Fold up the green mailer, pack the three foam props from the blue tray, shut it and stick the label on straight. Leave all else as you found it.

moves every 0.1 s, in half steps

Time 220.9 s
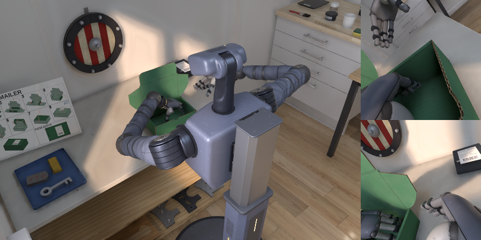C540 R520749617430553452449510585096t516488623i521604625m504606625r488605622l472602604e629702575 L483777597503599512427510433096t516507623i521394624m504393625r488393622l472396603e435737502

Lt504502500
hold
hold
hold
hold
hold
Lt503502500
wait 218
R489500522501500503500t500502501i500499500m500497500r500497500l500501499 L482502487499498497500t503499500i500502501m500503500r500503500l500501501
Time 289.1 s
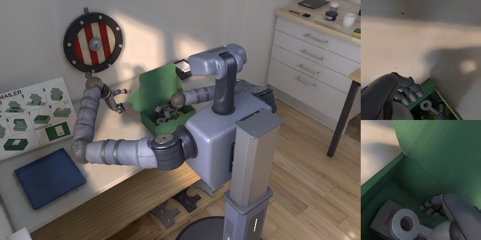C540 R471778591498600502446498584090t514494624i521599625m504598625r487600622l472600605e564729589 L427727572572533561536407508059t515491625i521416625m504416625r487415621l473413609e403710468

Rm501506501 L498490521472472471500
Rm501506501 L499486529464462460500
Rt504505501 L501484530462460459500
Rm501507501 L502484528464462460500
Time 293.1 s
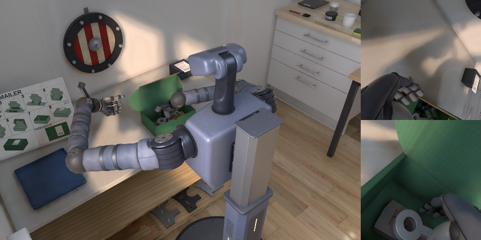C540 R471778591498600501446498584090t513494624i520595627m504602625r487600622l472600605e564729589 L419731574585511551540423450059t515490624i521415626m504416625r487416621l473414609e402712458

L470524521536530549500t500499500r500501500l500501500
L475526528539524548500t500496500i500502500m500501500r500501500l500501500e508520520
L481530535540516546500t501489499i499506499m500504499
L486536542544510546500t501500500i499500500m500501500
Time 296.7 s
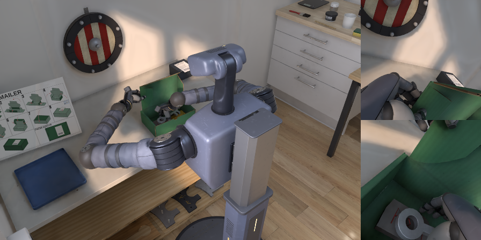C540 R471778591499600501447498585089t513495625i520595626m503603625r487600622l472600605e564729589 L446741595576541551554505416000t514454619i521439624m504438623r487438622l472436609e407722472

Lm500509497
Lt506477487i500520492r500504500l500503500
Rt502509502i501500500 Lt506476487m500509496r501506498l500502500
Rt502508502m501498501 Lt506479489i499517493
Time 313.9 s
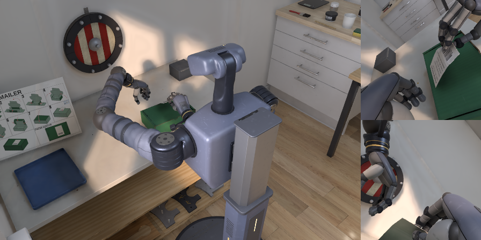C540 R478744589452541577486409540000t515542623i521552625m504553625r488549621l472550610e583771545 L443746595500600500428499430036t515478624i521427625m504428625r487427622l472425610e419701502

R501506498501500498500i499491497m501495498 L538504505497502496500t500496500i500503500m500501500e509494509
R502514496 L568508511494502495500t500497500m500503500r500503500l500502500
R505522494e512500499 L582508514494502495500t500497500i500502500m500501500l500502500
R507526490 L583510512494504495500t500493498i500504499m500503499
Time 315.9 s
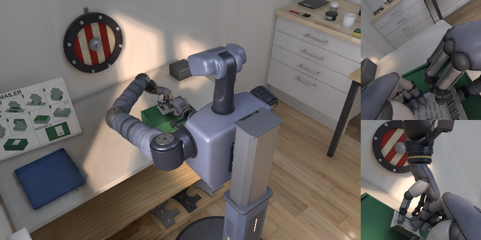C540 R481756585465573559468432566014t515531624i520560625m504559625r488559621l472561610e580772543 L472759597507600494426501433022t517472624i521435625m504434623r487433621l472430610e428707511

R506496492495498497500t500498499r500504501 Lt499488497
R508496488496500498500 Lm500501501
R507496486496500498500 L493526496496500500500t499500500i500499500m500499502r500503501l500506500
R505494485496500498500i501500500
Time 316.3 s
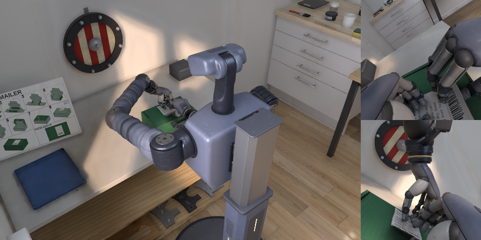C540 R482756584466575557466434567016t515530624i520561626m504561625r488562622l472564610e580772542 L473759597508600494426501433014t517466622i521437624m504437623r488435621l472433610e428708510

R507494486495500497500 L494526499t498503501i500498501m500497502
R508496484t499500500 Lt498503501i500498501
R506500487495500497500t500502501 Lt498504501i500498501
R503504495495500497500 Lm500496502
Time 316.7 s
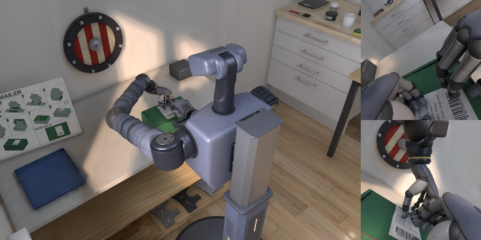C540 R484755580467577554466437569016t515531624i521561626m504561625r488562622l472564610e580772541 L473759597507600494426502433015t517467623i521437624m504437623r488436621l472435610e429708511

R500502500 Li500497501
Rt500501500 Lt498505502
hold
hold
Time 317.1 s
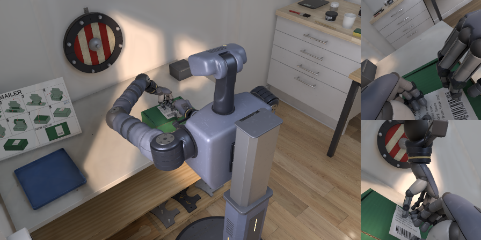C540 R484755580467578554465437570014t515532625i521561626m504561625r488562622l472564610e580772541 L473759597507600494426501433015t517467623i521436625m504437623r488436621l472435610e428708511

Lm500496502
Lt498506501
R496504507
hold
R497504505
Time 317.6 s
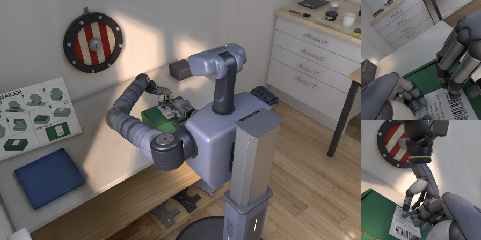C540 R484756580467578554465437570014t515532625i521561626m504561625r488562622l472564610e580772541 L473759597507600494426501433015t517467623i521436625m504437623r488436621l472435610e429708511

hold
hold
R518504477507498504500e536498491 L493524501495498502500
R540510455515494510500e574496476 L494520504495496502500m500495502
R545530458522490511500e601488476
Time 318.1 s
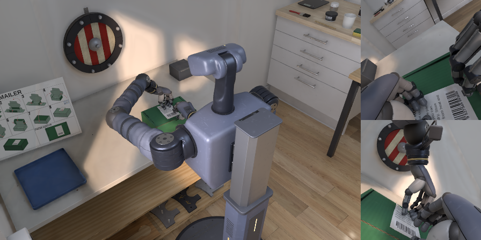C540 R488756575464573558466432565014t515532625i521561626m504561625r488562622l472564610e588772538 L473759597507600494426501432016t517468623i521437625m504437623r488437621l472435610e429707511

R537550474526488510500e603476486 L492520503
R521558494522488509500 L492520503
R505554509517490506500 L493520501
R492540521513494506500 L496518494
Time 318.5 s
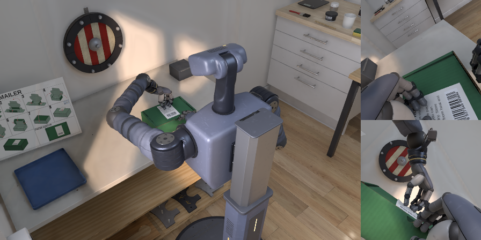C540 R493766573454560566466420549014t515532625i521561626m504561625r488562622l472564610e604767537 L473759598507600494427501432017t516468623i521436625m504437623r488437621l472435610e429707511

R486526524506498505500 L503518486
R489516517502500501500 L510518476m500497502r500496500l500495500
L520518468r500497500
R492516516i500503501m499504502 L528520460
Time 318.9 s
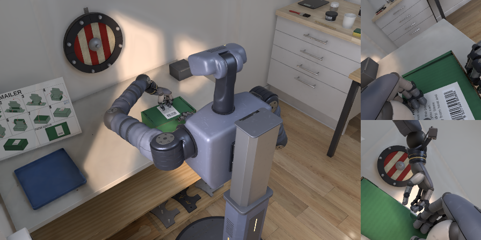C540 R493768574451554568469416545011t515532625i521558625m504558623r488561622l472564610e605767537 L473759596506600495428501431023t515472624i521434625m504434624r485430621l472432610e426707509

Ri500504501 L537520456r503501500
Ri500505501m500506503r500501500 L544522450t500502500i500499500m500499501r504504500
Ri500507502m500507504r500502500 L551522449491506496500m500499501r506505501
Ri500508503m500509505 L551524456r509509500e495504496
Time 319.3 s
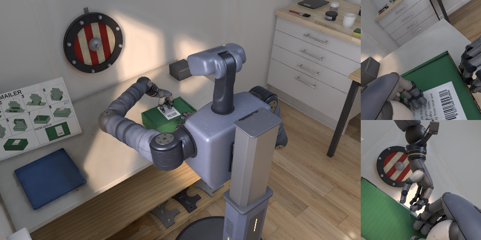C540 R493768574452554569469416544013t515532625i521560625m504560624r488561621l472564610e605767537 L476759589507600495429501430025t515473624i521433625m504434624r483427622l472431610e422707505

Rm500506504
Lt502501501r502504500
Ri501502500 Lm500497502r500501500
Rm500504501 Lm500496502r499499500
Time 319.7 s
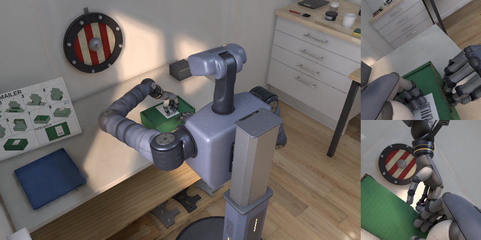C540 R492770575452556568468417546014t515532625i521562626m504562626r488562621l472564610e604767538 L480760587507600494427501431023t514472624i521433625m504435624r489434621l472431610e422706505

R499502502500500500500 L499502502500500500500t503502501m500496503
Lt503503501m500495503
hold
Ri500498500m500502500 Lt499500500m499495502
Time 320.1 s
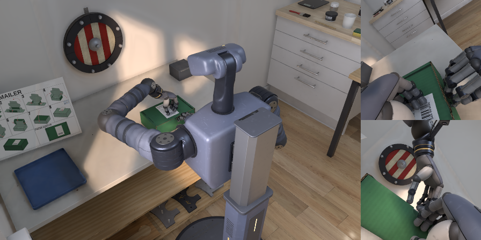C540 R492770575451555568468417545016t515532625i522563626m504563627r488562621l472564610e604767538 L480759587507600494428501431026t516474625i521433625m504434625r488432621l472431610e422706505

L500504500
Rm500501500 Lm499495502
L504510491498500499500
Rm500500499 L512520479496500500500t500501500i500499500m500493502r500499500l501498500
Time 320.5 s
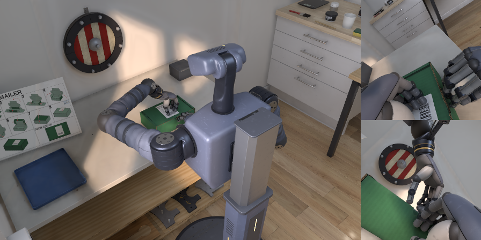C540 R492770575452556568468417545015t515532625i522561626m504563626r488562621l472564610e604767538 L480759586508600494428502431026t515474625i521433625m503433625r488432621l472431610e421706504

R501500498 L514510476t500503500i500497500m501491502r500496500l501496500
R504498497t500499500i499501500r500501500l501501500 L510492480t500502500i500499500m501492503r500498500l500498500
R512494493t500498500i499502500m500501500l501502500 L498470486t500506500i500494500m501487502r500494500l500494500
R523486489r500501500 L484450488498502499500m501492500
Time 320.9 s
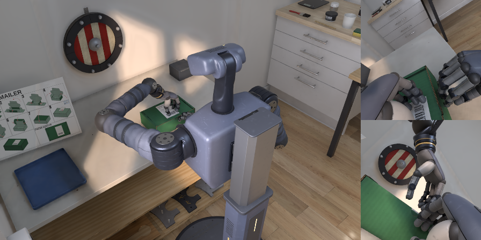C540 R494769574452556567468417546017t515531625i521563626m504564625r488563621l473565610e606767537 L481755582507599493427500431038t515478625i521428625m504422627r488427621l473425610e420704503

R543474503 L461444479m500500499e474468472
R562462528 L438444467m500505499
R571458550 L425446461
R569462560e571428550 L422448460
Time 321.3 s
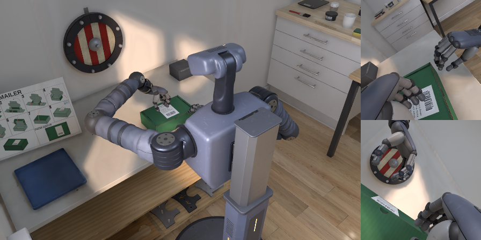C540 R507760581451556567468417546018t515530625i521563626m504564625r488563621l473565610e618758542 L467743575507599492427500432040t515480625i521426625m504425626r488425621l473423610e413698494

R563466567 L443464472m500501499
R558472568 L477486489
R556478567
R552480566
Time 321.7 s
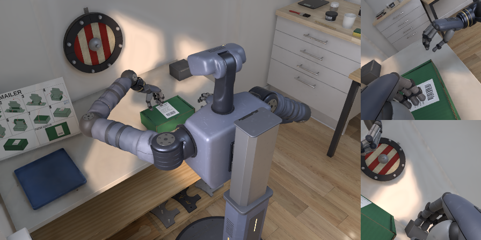C540 R520754596451556567468417546018t515530625i521563626m504564625r488563621l473565610e631740552 L462740573508599492427500432040t515481625i521426625m504426625r488425621l473423610e409697489

R535486546
hold
hold
hold
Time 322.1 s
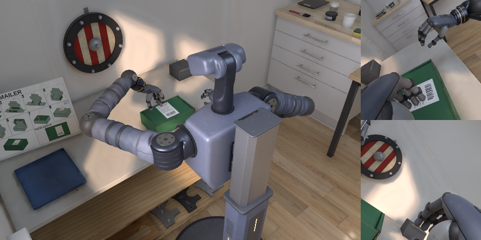C540 R523753600451556567468417546018t515530625i521563626m504564625r488563621l473565610e634733555 L462740572508599492427500432040t515481625i521426625m504426625r488425621l473423610e409697489

L500500500
hold
R501500498
R504498497
R504498495
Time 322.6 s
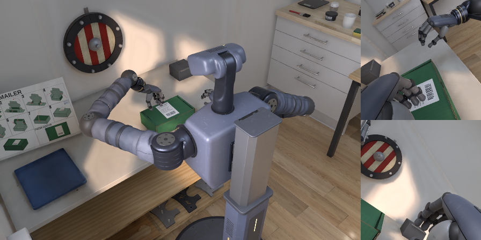C540 R524753600452556568468417546018t515530625i521563626m504564625r488563621l473565610e635732555 L462740573507599492427500432040t515481625i521426625m504426625r488425621l473423610e409697489

hold
hold
R504496500t500499500i500501500r500501500l500501500 L493496483t500502500i500499500m500498500r500499500l500499500
R509490500t500496500i500503500m500503500r500504500l500504500e506478510 L484490463t500504500i500496500m500496500r500496500l500496500
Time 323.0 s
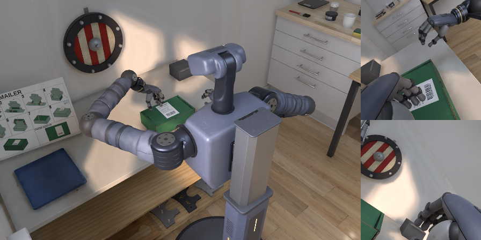C540 R524753600452556567468417546019t515530625i521564626m504564625r488564621l473566610e635731555 L461739571507599492427500432040t515481625i521426625m504425625r488425621l473423610e409697487

R510488498t500495500i500504500m500504500r500505500l500505500 L481488457t500504500i500496500m500496500r500496500
R510488498t500497500m500503500r500503500l500503500 L483488458t500503500i500496500m500497500
R511488501t500496500i500505500m500504500r500504500l500504500 L482488460t500504500i500496500m500497500r500496500l500497500
R513488502i500503500 L482488460m500497500l500497500e483488458
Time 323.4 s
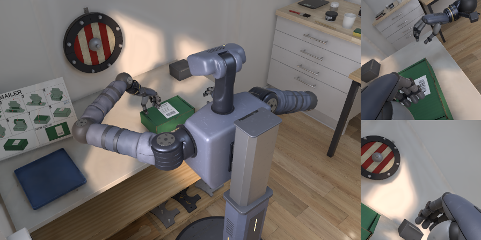C540 R527750600452556567468417546028t515526625i521568626m504568625r488569621l473570610e637726556 L457737562507599492427500432049t515485625i521421625m504421625r488420621l473418610e405696478

R512490499t500495500i500505500m500505500r500505500l500505500 L483488458t500504500i500496500m500496500r500496500l500496500
R512488499t500497500i500502500m500503500r500502500l500503500 L483488458t500504500r500497500l500497500
R511488501t500495500i500505500m500505500r500505500l500505500 L482490460t501504500i500496500m500496500r500496500l500496500
R511490501 L484490463
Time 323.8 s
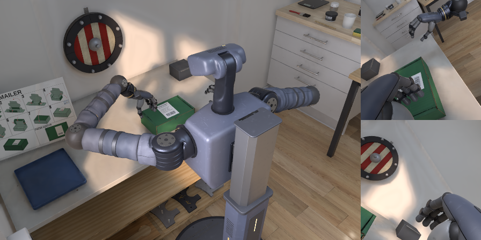C540 R529748600452556567468417545037t515521625i521573626m504573625r488573621l473576610e639720558 L453734553507599492427500431058t515490625i521416625m504417625r488416621l472413610e402695469

L491494478
R503498499 L497498492t500501500
hold
hold
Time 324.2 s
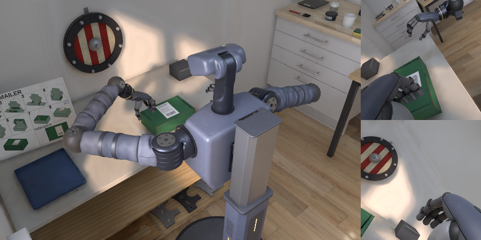C540 R530747600452556567468417545042t514519625i521576626m504576625r488576621l473578610e639718559 L452733550507599492427500432062t515492625i521415625m504415625r488414621l472412610e401694466

hold
hold
hold
hold
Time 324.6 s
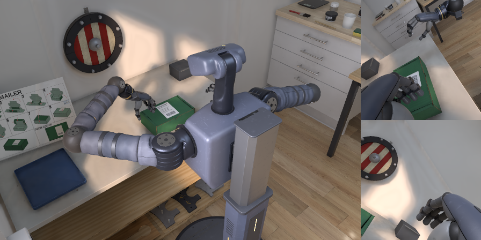C540 R530747600452556568468417545042t514519625i521576626m504576625r488576621l473578610e639718559 L452734550508599492427500432062t515492625i521415625m504415625r488414621l472412610e401694466

hold
hold
R500500500
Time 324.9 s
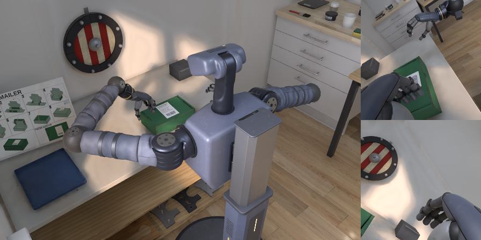C540 R530747600452556567468417545042t514519625i521576626m504576625r488576621l473578610e639718559 L452734550508599492427500432062t515492625i521415625m504415625r488414621l472412610e401694466

done
